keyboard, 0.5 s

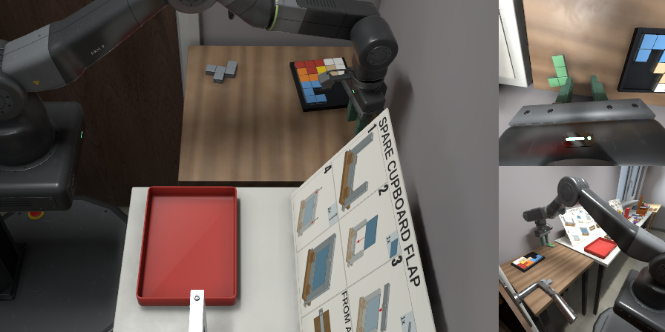R 252 979 910, 0 100 1, -28 -1 96, 34. Base. Camera 1033, 2 78 63, 100 -2 0

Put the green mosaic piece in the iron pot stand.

> d1 f7 s39 q1
